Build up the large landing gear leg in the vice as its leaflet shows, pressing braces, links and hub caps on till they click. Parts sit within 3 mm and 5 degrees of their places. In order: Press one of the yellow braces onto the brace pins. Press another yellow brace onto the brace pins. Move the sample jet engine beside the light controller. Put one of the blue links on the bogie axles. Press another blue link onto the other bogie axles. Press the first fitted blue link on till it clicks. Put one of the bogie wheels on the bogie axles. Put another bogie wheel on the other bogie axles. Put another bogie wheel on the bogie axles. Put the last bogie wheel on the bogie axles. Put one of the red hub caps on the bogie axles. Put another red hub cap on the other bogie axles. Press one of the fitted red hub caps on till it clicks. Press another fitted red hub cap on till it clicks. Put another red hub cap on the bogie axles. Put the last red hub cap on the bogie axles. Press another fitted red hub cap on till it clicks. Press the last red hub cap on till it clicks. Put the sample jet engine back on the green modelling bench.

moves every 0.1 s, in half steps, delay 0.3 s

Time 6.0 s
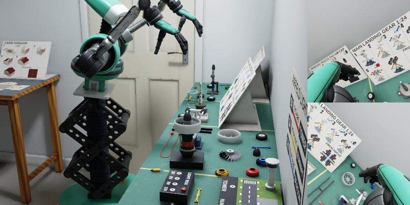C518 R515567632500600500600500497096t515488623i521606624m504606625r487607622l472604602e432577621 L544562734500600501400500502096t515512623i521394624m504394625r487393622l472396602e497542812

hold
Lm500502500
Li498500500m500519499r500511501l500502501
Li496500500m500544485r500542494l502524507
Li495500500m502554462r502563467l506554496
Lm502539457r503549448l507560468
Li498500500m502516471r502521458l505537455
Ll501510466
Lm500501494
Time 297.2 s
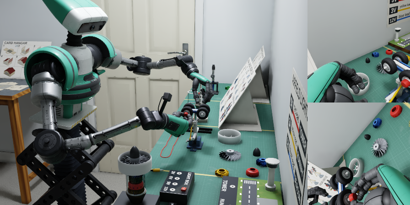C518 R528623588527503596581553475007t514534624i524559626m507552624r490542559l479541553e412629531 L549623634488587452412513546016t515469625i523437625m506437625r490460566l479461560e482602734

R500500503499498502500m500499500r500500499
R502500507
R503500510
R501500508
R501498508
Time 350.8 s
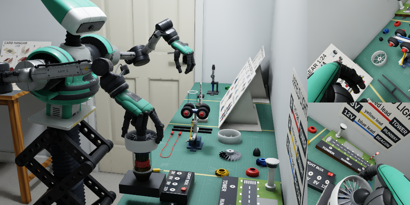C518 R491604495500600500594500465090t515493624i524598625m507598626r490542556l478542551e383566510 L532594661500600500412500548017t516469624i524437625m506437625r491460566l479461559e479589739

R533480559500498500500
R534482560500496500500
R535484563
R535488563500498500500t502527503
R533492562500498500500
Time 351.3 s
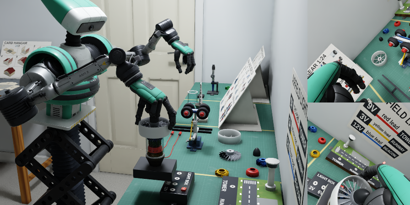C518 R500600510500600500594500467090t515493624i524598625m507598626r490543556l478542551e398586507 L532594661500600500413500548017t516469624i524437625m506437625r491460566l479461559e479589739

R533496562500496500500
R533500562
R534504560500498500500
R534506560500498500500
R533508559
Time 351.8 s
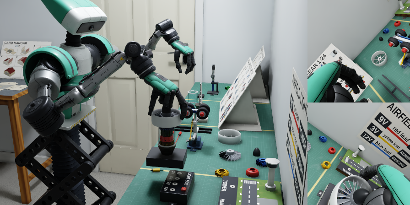C518 R509599527500600500595500469090t516493624i524598625m506598626r490543556l478542551e416595510 L532594661500600500412500548017t516469624i524437625m506437625r491460566l479461559e479589739

R533510559501498498500
R533512559501496498500
R531512560t499527503m500485500
R531512560500498500500
R533514559498498499500e539504525
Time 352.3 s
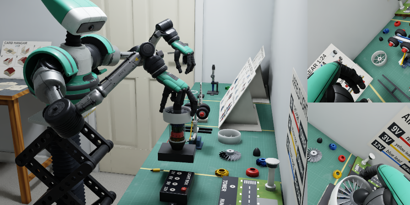C518 R519602543500600500596500471090t516493624i524598625m506598626r490543556l478542551e430599516 L532594661500600500413500548017t516469624i524437625m506437625r491460566l479461559e479589739

R532518556e534504524
R524526544500498500500
R512534527
R503536510
R499530502
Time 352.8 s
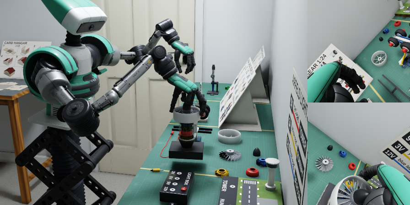C518 R528607558500600500596500473091t515493624i524598625m507598626r490543556l478542551e441601523 L532594661500600500412500548017t516469624i524437625m506437625r491460566l479461559e479589739

R498518499
R497504500
hold
hold
hold
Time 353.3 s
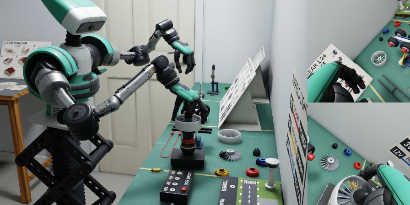C518 R529616560500600500596500473091t515493624i524598625m507598626r490543556l478542551e441605524 L532594661500600500413500548017t516469624i524437625m506437625r491460566l479461559e479589739

R500498500
R500502500
R499506502
R497506500t501527502
R497504500
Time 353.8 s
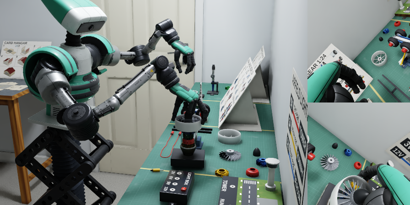C518 R529616560500600500596500473091t515493624i524598625m507598626r490543556l478542551e440605524 L532594661500600500413500548017t516469624i524437625m506437625r491460566l479461559e479589739

R499504502
R499506502
R500508500
R498510499
R498514499
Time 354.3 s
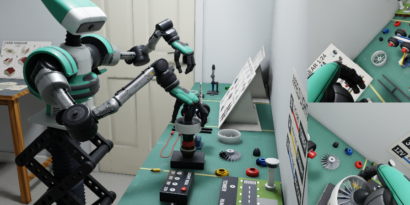C518 R529618560500600500596500473090t515493624i524598625m507598626r490543556l478542551e440606524 L532594661500600500413500548017t516469624i524437625m506437625r491460566l479461559e479589739

R501496498
hold
R500498500500500500500
hold
hold
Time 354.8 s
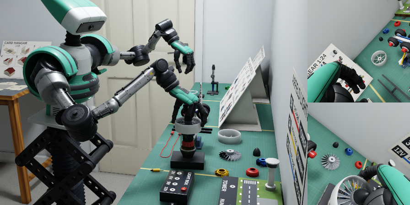C518 R529618560500600500596500473090t515493624i524598626m507598626r490543556l478542551e439606524 L532594661500600500412500548017t516469624i524437625m506437625r491460566l479461559e479589739

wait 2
R498502499
R498504499
R500508500
R500496500500500500500
hold
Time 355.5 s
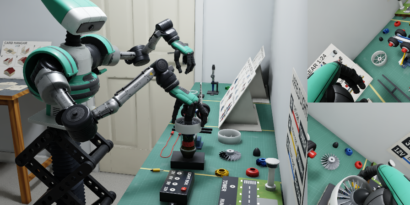C518 R529618560501600500596499473090t515493624i524598625m507598626r490543556l478542551e439606524 L532594661500600500413500548017t516469624i524437625m506437625r491460566l479461559e479589739

hold
hold
hold
hold
R499500502502500501500t501526503i498484502
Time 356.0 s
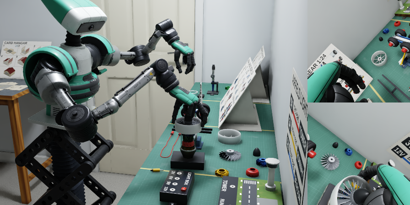C518 R529618560501600500596499473090t515493624i524598626m507598626r490543556l478542551e439606524 L532594661500600500413500548017t516469624i524437625m506437625r491460566l479461559e479589739

hold
hold
R500496500500500500500
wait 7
R499498502t501518503i499489501m500490500
Rt500505501i500497500m500497500
Rt500499500i500501500m500501500
Rt500499500i500501500m500501500
Rt500499500i500502501m500502500
R500500500t500499500i500502500m500502500
Rt501498499i500505499m500506500r500499502l500499501
